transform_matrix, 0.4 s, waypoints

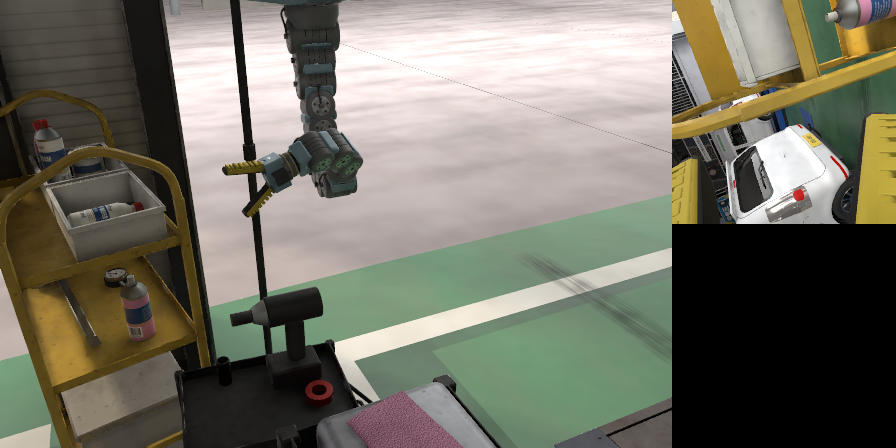R 405 -435 1080, -16 -94 -30, 5 30 -95, 92. Base. Camera 1531 -939 1590, -73 52 -44, 59 81 -2
matrix: -0.985 0.052 -0.164 0.405 0.172 0.300 -0.938 -0.435 0.001 -0.953 -0.304 1.080; gripper: 0.092
base: 0.000 0.000 0.000

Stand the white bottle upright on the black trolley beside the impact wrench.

matrix: -0.839 0.376 -0.394 0.298 0.464 0.115 -0.878 -0.501 -0.285 -0.920 -0.271 1.139
